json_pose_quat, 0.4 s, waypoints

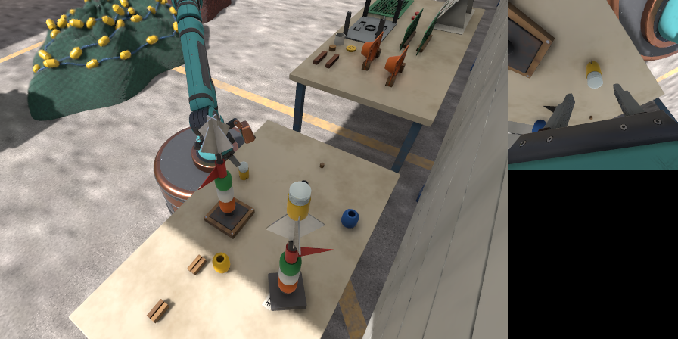R 267 -306 146, 31 21 -93, -55 84 0, 72. Camera 529 -1069 981, -15 64 -75, 98 19 -4
{"arm": {"position": [0.267, -0.306, 0.146], "rotation": [0.182, -0.279, 0.941, 0.056], "gripper": 0.072}}

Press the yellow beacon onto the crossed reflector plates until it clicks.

{"arm": {"position": [0.273, -0.298, 0.117], "rotation": [0.181, -0.300, 0.935, 0.058]}}
